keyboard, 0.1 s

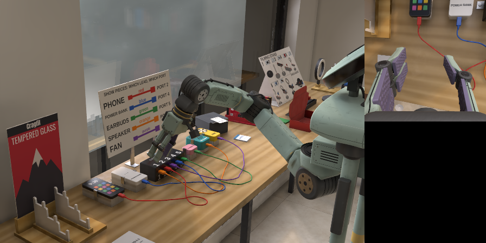R -61 622 1370, -43 90 3, 51 22 83, 60. Base. Camera 830, 1 35 94, 100 -1 0

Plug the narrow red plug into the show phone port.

esc
